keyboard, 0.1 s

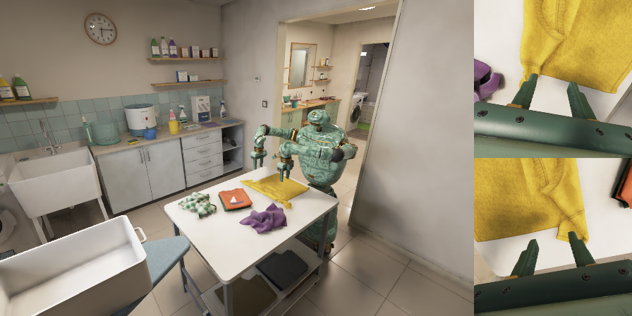R 144 690 1439, -2 100 0, -79 -1 -62, 50. L 301 694 1259, 0 100 -1, 78 0 62, 50. Base. Camera 1637, -1 40 92, 100 2 0

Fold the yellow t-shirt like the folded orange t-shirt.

R> a1 f4 s2 q1 L> a1 f4 s1 e1
